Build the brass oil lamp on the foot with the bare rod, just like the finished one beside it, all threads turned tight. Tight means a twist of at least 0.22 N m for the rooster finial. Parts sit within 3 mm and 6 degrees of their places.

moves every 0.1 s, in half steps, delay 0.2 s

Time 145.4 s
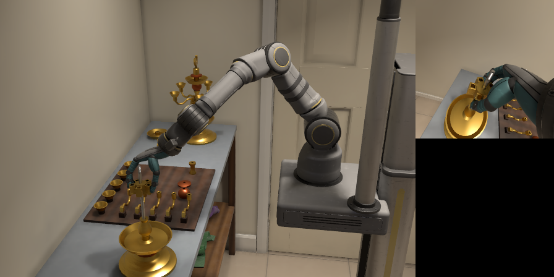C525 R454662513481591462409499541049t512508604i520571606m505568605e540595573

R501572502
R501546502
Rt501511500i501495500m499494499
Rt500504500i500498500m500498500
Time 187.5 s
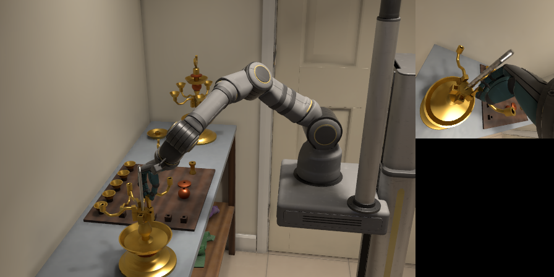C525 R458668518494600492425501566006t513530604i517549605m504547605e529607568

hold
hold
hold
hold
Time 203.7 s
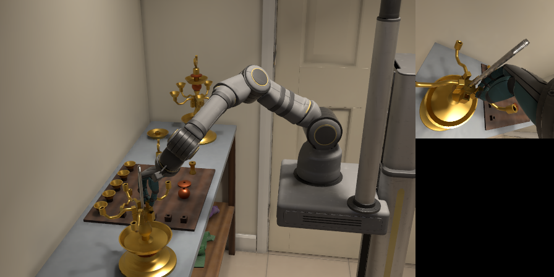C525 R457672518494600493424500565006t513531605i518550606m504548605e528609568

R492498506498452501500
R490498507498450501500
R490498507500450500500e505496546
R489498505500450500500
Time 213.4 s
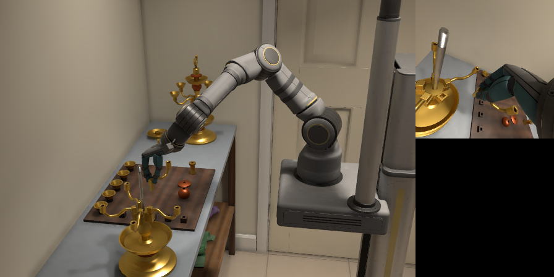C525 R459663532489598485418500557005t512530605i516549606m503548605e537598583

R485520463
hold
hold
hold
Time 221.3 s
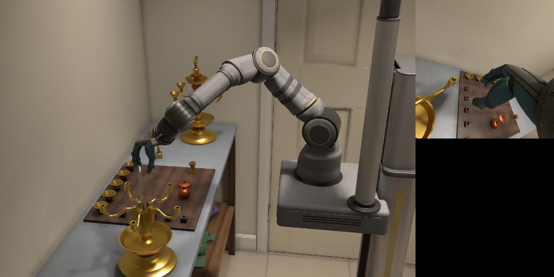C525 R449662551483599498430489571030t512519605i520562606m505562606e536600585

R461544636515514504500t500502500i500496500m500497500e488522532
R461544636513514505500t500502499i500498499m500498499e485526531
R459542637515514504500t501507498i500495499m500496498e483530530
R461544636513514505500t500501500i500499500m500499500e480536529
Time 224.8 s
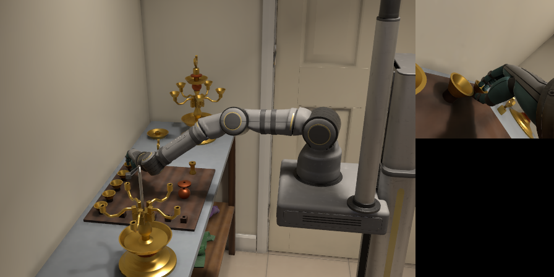C525 R424709639472582550461443572014t513526604i520553605m505553605e519648593

Rm500494500
Rt500504500i500495500m500494500
Rt500504500i500495500m500494500
Rt500504500i500495500m500495500
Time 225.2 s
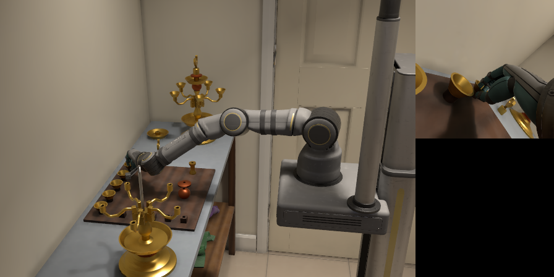C525 R424709639472582550461443572004t513531604i520548605m505547606e519648593

Rt500503499i499498499m500498499
Rt501510496i499496498m499496497
Rt501516493i498494496m499493495
Ri498493497
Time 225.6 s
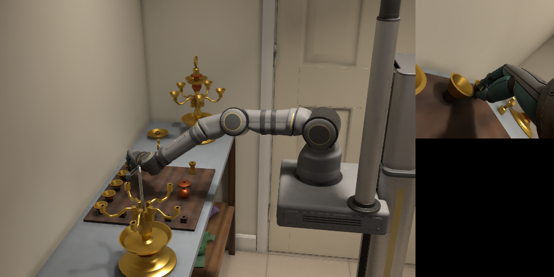C525 R424709639472582550461443572001t513532604i520546605m506545606e519648593

Rt501515494i498492497m499492496
hold
hold
hold
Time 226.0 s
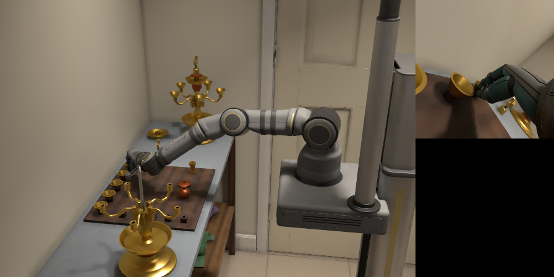C525 R424709639472582550461443572000t513533604i519546605m505545605e519648593

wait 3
R503482497
R503464492
R504446480500498500500
R506442464e509438509
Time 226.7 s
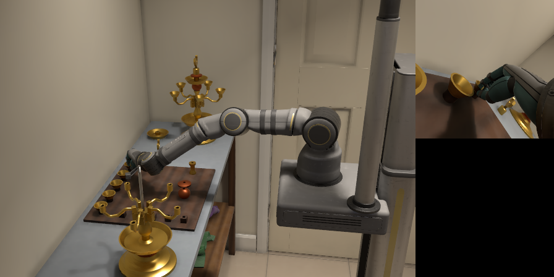C525 R424707639472582550461442572000t513533604i519546605m505545605e519646594

R509442437497496499500e508432503
R514444410496496500500e507428490
R517444382496494500500e507424477
R521444367495492498500
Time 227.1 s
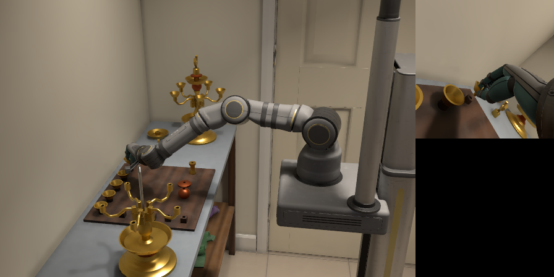C525 R425699631471582549460443572000t513533604i519546605m505544605e520636594

R528440362495488498500
R533436364494484496500
R538432366494478496500
R542428371493474494500
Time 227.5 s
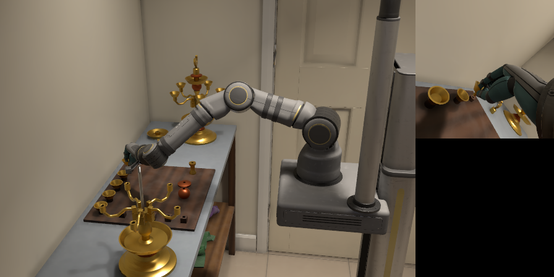C525 R428691613469584546456445571000t513533604i519546605m505544605e521627591

R546424374495470494500e544416485
R549422377495468494500
R552422378495466494500
R552422378495466494500
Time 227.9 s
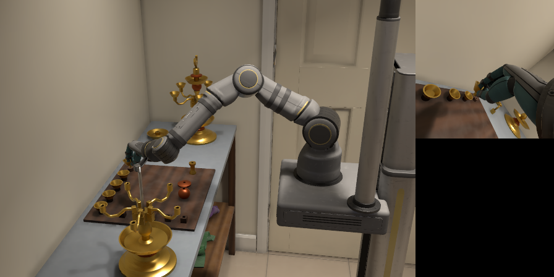C525 R435679590465586537444449565000t513533604i519546605m505544605e528610586

R549422375495468494500
R543424373497470493500
R537428369497476493500
R529432366497482493500e516480467
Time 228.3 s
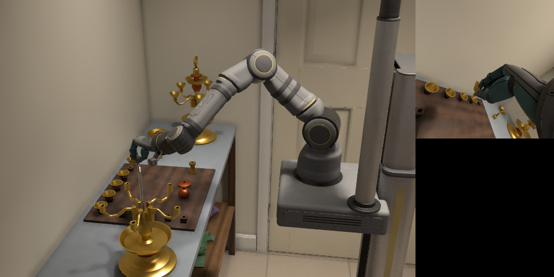C525 R443667570462588529432452555000t513533604i519546605m505544605e536599583

R520438361498488495500e497498460
R511444361498494495500e480514452
R502458363e469530442
R494474375496500495500
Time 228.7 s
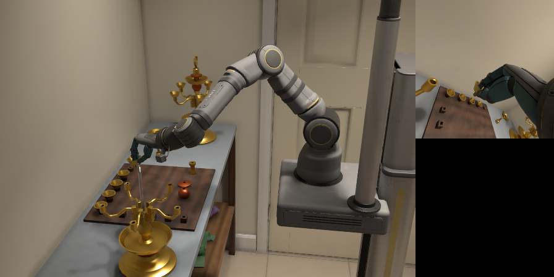C525 R447657549462589525426455550000t513533604i519546605m505544605e538597577

R483500413
R478520455
R481524487
R489518500
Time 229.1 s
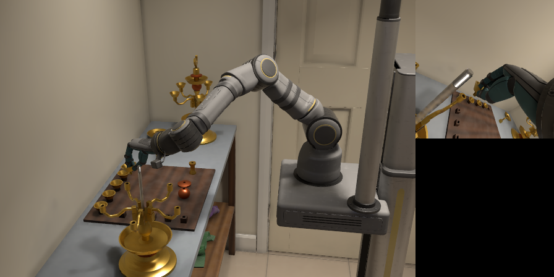C525 R445655532465591523425458550000t513533604i519546605m505544605e532603569

hold
hold
hold
hold
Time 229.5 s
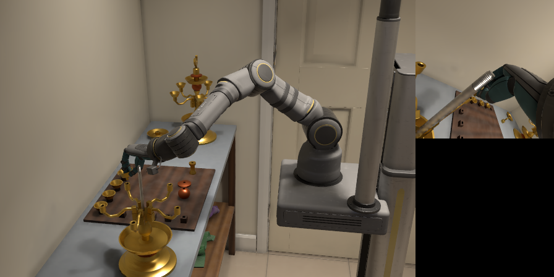C525 R443657532464591523425458550000t513533604i519546605m505544605e531604568

hold
hold
Rt501513495
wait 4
R499498503
hold
hold
R499500503503500501500
R498506501507500501500
R500510500511500504500
R499514498513500505500
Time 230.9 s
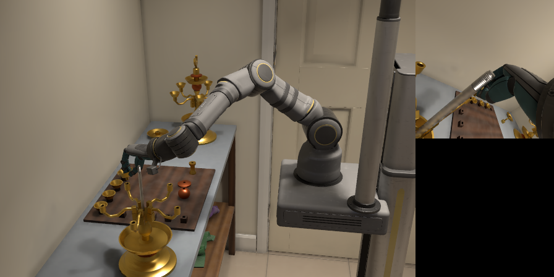C525 R443657532464590524425457550000t513533604i519546605m505544605e531605568

R499516498513500505500
R497514499515498504500
R497516499515500504500
R497516499516500506500
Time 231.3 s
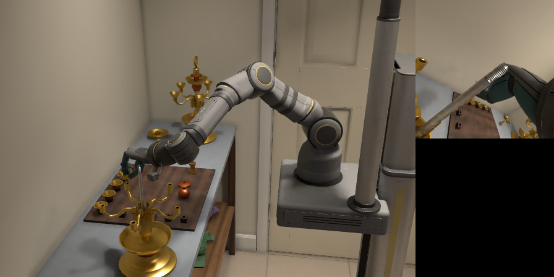C525 R443660532462588530426452547000t513533604i519546605m505544605e530607565

R497514499513500505500
R498512501511500504500
R498510501506500504500
R499510503
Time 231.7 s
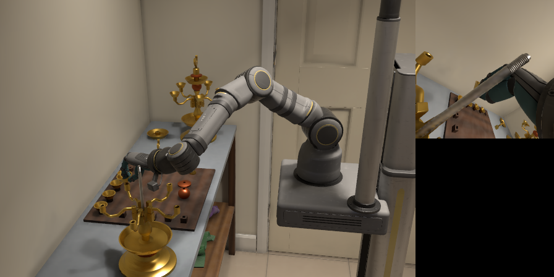C525 R442662532460584536427447543000t513533604i519546605m505544605e529609563

R499508503
R500510504
R499498503
hold
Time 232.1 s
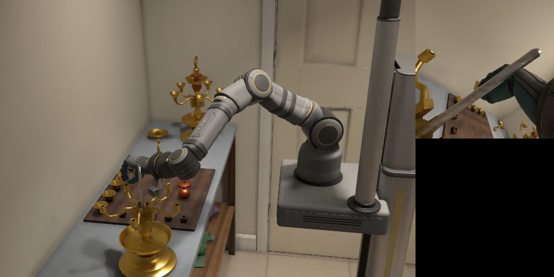C525 R442663532459583538428445542000t513533604i519546605m505544605e528609562

hold
hold
hold
hold
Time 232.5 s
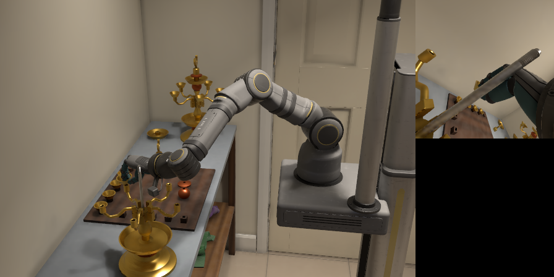C525 R442663532459583538428445542000t512533604i519546605m505544605e528609562

R500494504
R500488504
R500484504
R501482502
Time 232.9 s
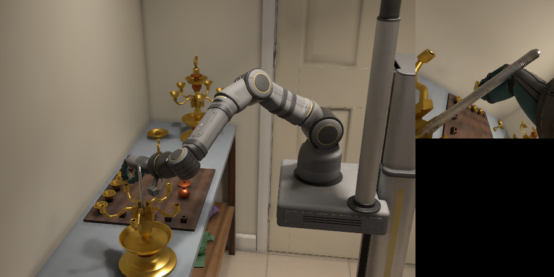C525 R442662532459583538428445542000t512533604i519546605m505544605e528609562

hold
hold
hold
hold
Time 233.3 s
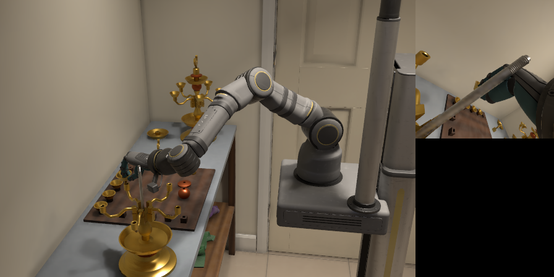C525 R442660532459583538428445542000t512533604i519546605m505544605e529608562

R499498503
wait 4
R504490505494488496500
R510482507487474495500
R511478510481464491500
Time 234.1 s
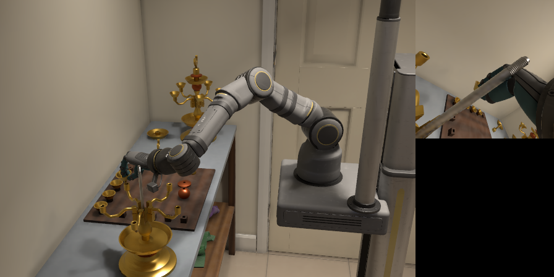C525 R442660532459583538427445541000t512533604i519546605m505544605e529608563

R511482515480458489500
R509488516479458488500
R506492517482460489500
R506496513487472491500
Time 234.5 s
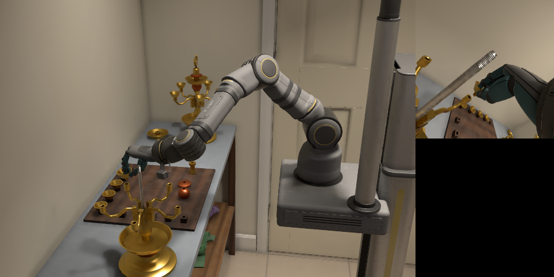C525 R443658533457587523419451532000t512533604i519546605m505544605e534601570

hold
hold
hold
hold
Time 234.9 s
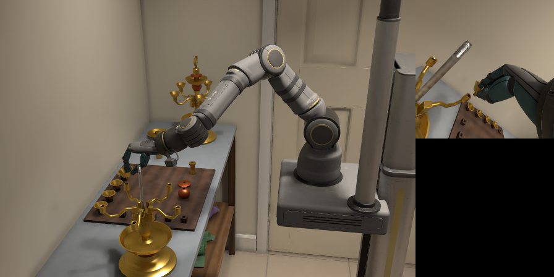C525 R444657534459590510413457523000t512533604i519546605m505544605e539596576

R499498503
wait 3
R500500500499500503500
R502504499500500509500
R501508497499500518500
R501510497498502525500
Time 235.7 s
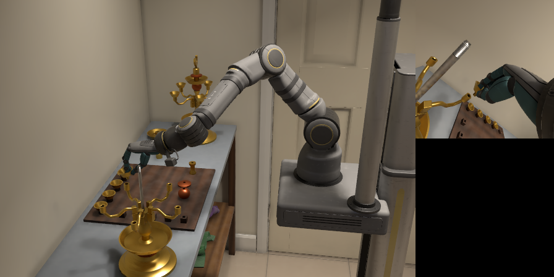C525 R444657534458590510413457523000t512533604i519546605m505544605e539596577

R502512495499500527500
R500510496498500521500
R501510497
R500506500
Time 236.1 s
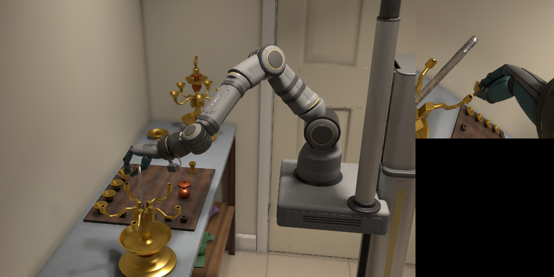C525 R444659533448585510418447523000t512533604i519546605m505544605e538596575

R501506502
R501508502
R501510502
R501512502
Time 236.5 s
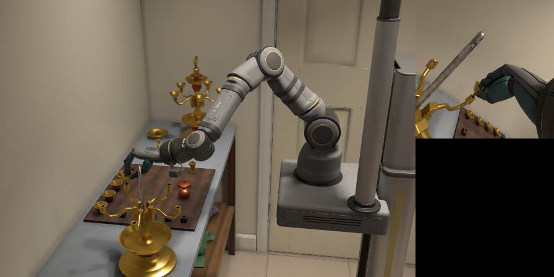C525 R444660533445583510420444523000t512533604i519546605m505544605e538597575

R501512502
R501514502
R499514503
hold
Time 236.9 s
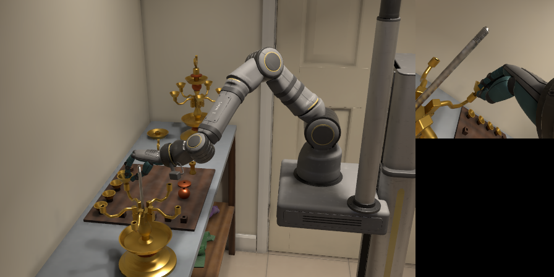C525 R444662533445583509420444523000t512533604i519546605m505544605e537598575

hold
hold
hold
hold
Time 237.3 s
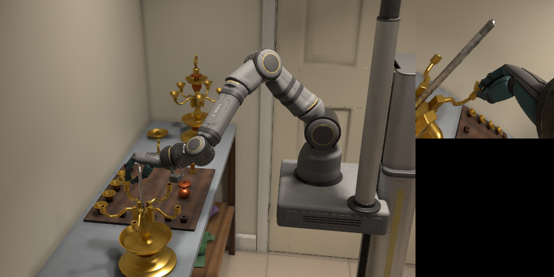C525 R444664533445583510420444523000t512533604i519546605m505544605e536598575

Rt500508497i499495498m500495498
Rt500501500i500499500m500499500
Rt500499500i500501500m500501500
Rt500499500i500502500m500502500
Rt500499500i500502500
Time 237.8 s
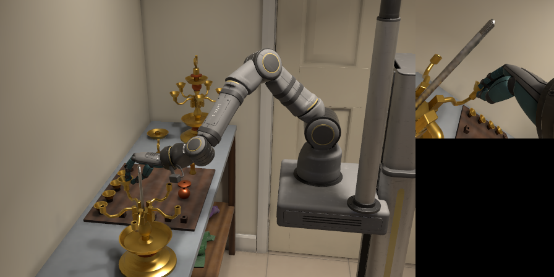C525 R444664533445583510420444523002t512531604i519546605m505545606e536598575

Rt500498500i500503500m500502500
Rt500495500i500505500m500506500
hold
hold
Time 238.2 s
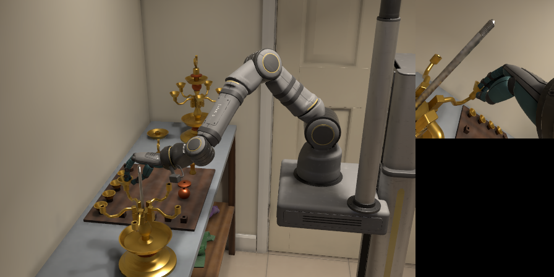C525 R444664533445583510420444523008t512529604i519550605m505549606e536598575

Ri501501500
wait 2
R509480500e507492506
R515460500
R520434500
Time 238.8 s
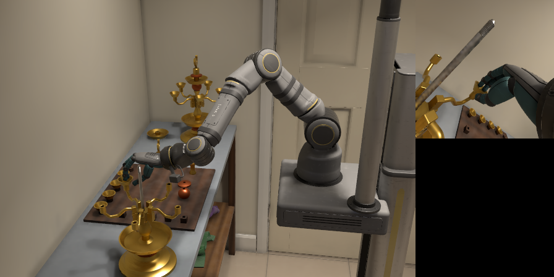C525 R444664533445583510420444523014t512526604i520552605m505552606e536598575

R518422505500502500500m500500499
R507436530499508498500
R492464561500516496500
R479504593499524494500
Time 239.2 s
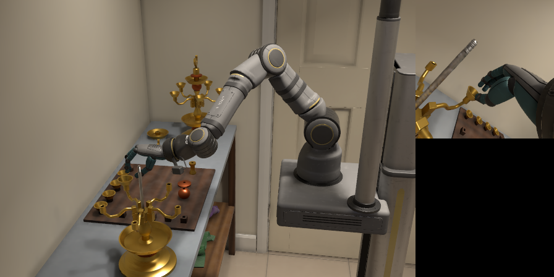C525 R447654533445583510420444524014t512526604i520552605m505552605e542593576

R467534616499528492500
R463554627499530492500
R458564631498532490500
R458566631498532490500
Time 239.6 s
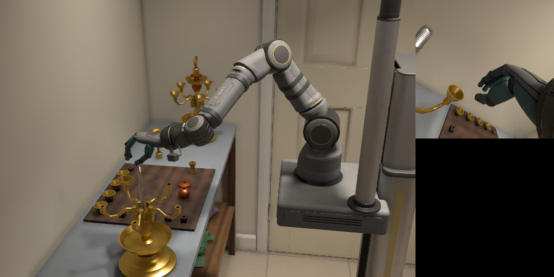C525 R444654546449585515422447533014t512526604i520552605m505552605e542594579

R457566632498534490500e458546534
R457566634497534493500
R456566634497534493500
R457566634497534493500
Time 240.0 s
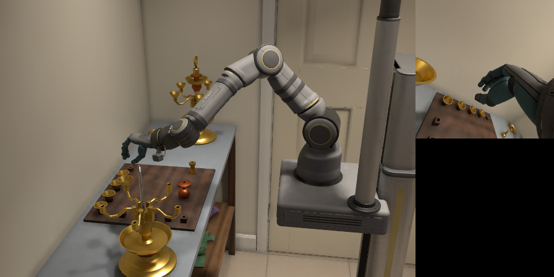C525 R437665567457587523426452547014t512526604i520552605m505552605e536600584

R457564634496532491500
R460564635496532491500
R463564636496532491500
R465564637497532493500
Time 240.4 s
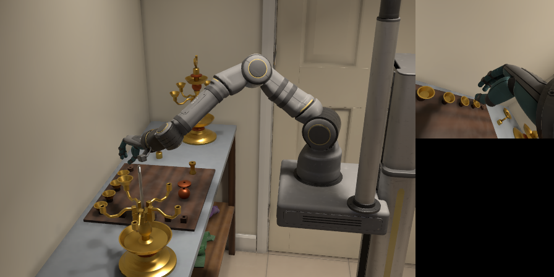C525 R431675587466590528434456561014t512526604i520552605m505552605e529609588

R468566633495532494500
R470574619496528495500e465594525
R476582601496522495500
R483580569498514496500
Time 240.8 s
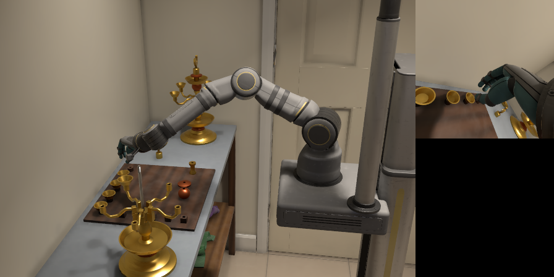C525 R426685608475592531444461573014t512526604i520552605m505552605e523621592

R490568542499508498500
R495546518
hold
hold
